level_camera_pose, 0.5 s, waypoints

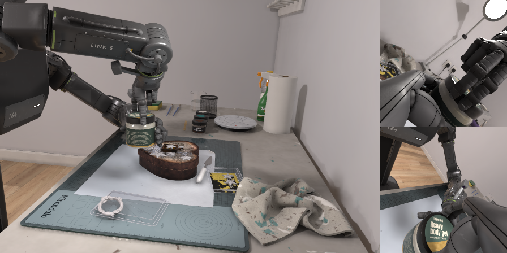R -113 213 764, 0 100 0, -31 0 95, 65, tips 12 -1 104, 20 77 105, 5 77 105, -9 36 47, -18 35 42. L -111 252 767, -28 0 -96, -96 1 28, 80, tips 13 7 104, 18 -85 105, 3 -86 105, -10 -86 102, -24 -86 87. Camera 397, 1 29 96, 100 -5 0
R472553441500600500469500595065t500500500i500500500m500500500r500500500l500500500 L472563442472500404404501528080t500500500i500500500m500500500r500500500l500500500

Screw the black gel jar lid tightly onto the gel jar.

R472553441500600500469500595050t502538495i498478499m500480497 L472563441472500404404501528068t499495500i500503500m500509500r500509500l500505503
